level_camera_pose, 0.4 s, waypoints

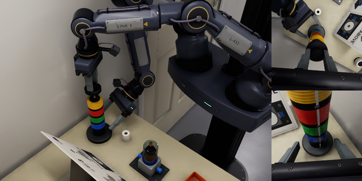R -110 755 694, -66 64 -39, -51 0 86, 86. L -145 559 674, 0 100 0, -26 0 -96, 31. Base. Camera 1622, 0 66 75, 100 -1 0
R473689424434564461449500586086 L464640419500600500474500404031 B500500500

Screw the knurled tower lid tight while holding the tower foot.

R464697418434564461449500586086 L464640418500600500474500404000
